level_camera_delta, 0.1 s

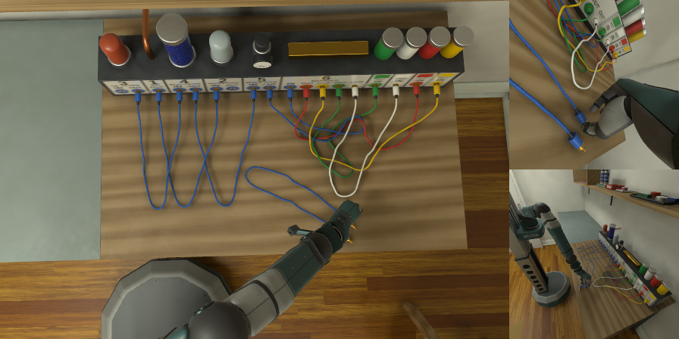R 257 1241 26, 31 94 -16, 57 -5 82, 14, tips 15 26 124, 16 67 125, 6 44 75. Base. Camera 1276, 1 99 13, 100 -1 0

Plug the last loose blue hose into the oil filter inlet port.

R499518501500500500499t500502500i499498500m500500500 B500500500
